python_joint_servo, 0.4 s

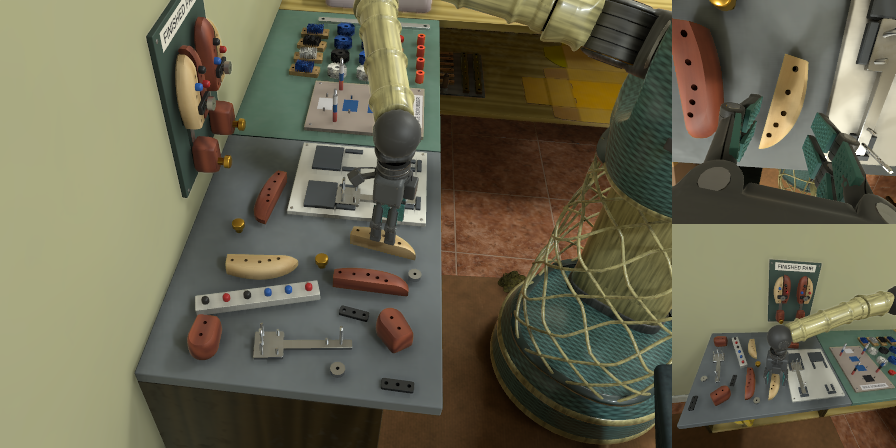R joints 118 69 52 119 -87 -75 113, 616 -393 65, 0 0 -100, -92 -39 0, 61. Torso joints 591. Base. Camera 1350 99 953, -53 -46 -71, -66 75 2
arm.servo_j([2.053, 1.205, 0.910, 2.076, -1.523, -1.315, 1.977])
arm.gripper.move(0.061)
torso.move(0.591)
base.move(0.000, 0.000, 0.000)

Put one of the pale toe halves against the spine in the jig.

arm.servo_j([2.009, 1.200, 0.902, 2.071, -1.557, -1.277, 1.985])
